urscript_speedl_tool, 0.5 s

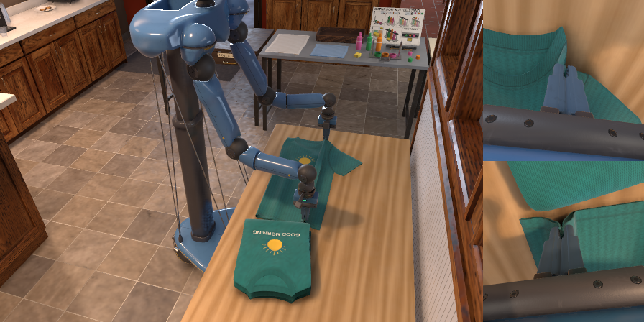R 218 1179 1229, 2 100 0, -96 2 29, 4. L 410 1179 1836, 2 100 -1, 95 -2 -30, 4. Base. Camera 2034, -3 58 81, 100 4 0

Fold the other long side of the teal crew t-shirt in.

speedl(in_tool([-0.001, 0.057, -0.072, 0.06, 0.00, 0.00]), a=5) # right
rq_move(255) # right
speedl(in_tool([0.000, -0.056, -0.073, -0.05, 0.01, 0.00]), a=5) # left
rq_move(240) # left
set_base([0.000, 0.000, 0.000])
